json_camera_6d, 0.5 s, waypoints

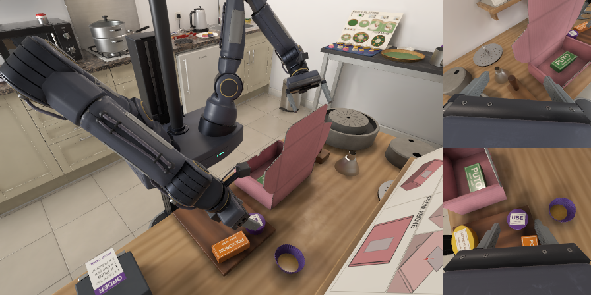R 62 169 602, 56 46 69, 46 53 -72, 70. L 321 -153 839, 20 91 -36, -96 26 13, 110. Base. Camera 586, -3 -80 -60
{"right": {"position": [0.062, 0.169, 0.602], "rotation": [0.694, -0.715, -0.084, 0.455, 0.526, -0.718], "gripper": 0.070}, "left": {"position": [0.321, -0.153, 0.839], "rotation": [-0.207, -0.316, -0.926, -0.957, 0.261, 0.125], "gripper": 0.110}, "base": [0.000, 0.000, 0.000]}

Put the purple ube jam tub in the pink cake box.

{"right": {"position": [0.085, 0.201, 0.642], "rotation": [0.695, -0.714, -0.083, 0.455, 0.526, -0.719], "gripper": 0.070}, "left": {"position": [0.321, -0.153, 0.839], "rotation": [-0.206, -0.316, -0.926, -0.958, 0.260, 0.125], "gripper": 0.110}, "base": [0.000, 0.000, 0.000]}
